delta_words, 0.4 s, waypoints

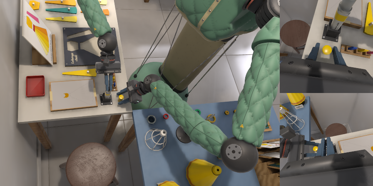R 78 1029 492, 14 63 -76, -98 0 -18, 5. L 147 1142 491, -63 77 -11, -18 0 98, 42. Camera 1171, 20 89 41, 98 -22 0

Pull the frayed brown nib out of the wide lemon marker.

R up 14 tipnear 1 close 5 L right 7 up 15 away 2 tipaway 0
